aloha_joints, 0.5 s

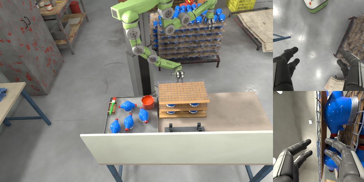R joints -56 8 24 29 32 135 67, 471 -48 206, 69 -68 24, 17 -17 -97, 37, tips 18 -27 147, 18 26 147, -18 26 147, -18 -26 147. L joints 68 8 86 21 65 -153 -34, 263 645 343, 1 -1 -100, -87 50 -1, 111, tips 18 64 147, 18 -64 146, -18 -64 147, -18 64 147. Torso joints 775. Base. Camera 1197 -1039 1396, -56 39 -73, 67 73 -12
[1.189, 0.138, 1.501, 0.361, 1.127, -2.664, -0.593, 0.88, 0.018, 0.064, 0.147, 0.018, -0.064, 0.146, -0.018, -0.064, 0.147, -0.018, 0.064, 0.147, -0.973, 0.135, 0.412, 0.499, 0.567, 2.352, 1.178, 0.29, 0.018, -0.027, 0.147, 0.018, 0.026, 0.147, -0.018, 0.026, 0.147, -0.018, -0.026, 0.147, 0.775, 0.000, 0.000, 0.000]

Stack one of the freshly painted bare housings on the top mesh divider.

[1.188, 0.135, 1.505, 0.361, 1.128, -2.665, -0.591, 0.89, 0.018, 0.064, 0.147, 0.018, -0.064, 0.146, -0.018, -0.064, 0.147, -0.018, 0.064, 0.147, -1.070, 0.045, 0.548, 0.572, 0.474, 2.515, 0.932, 0.81, 0.018, -0.061, 0.146, 0.018, 0.061, 0.147, -0.018, 0.061, 0.147, -0.018, -0.061, 0.146, 0.775, 0.000, 0.000, 0.000]
